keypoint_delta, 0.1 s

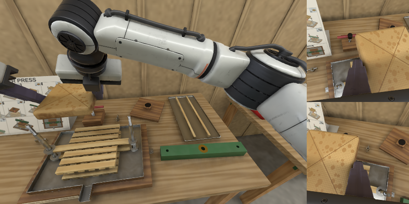R -182 238 344, -28 82 49, 95 18 25, 0. L -353 239 316, 15 82 55, 98 -19 2, 0. Base. Head 0 38. Camera 1298, 0 62 79, 100 0 0

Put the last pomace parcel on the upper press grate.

R496498496493497499493498500 L505498499505497501505498501 B500500505
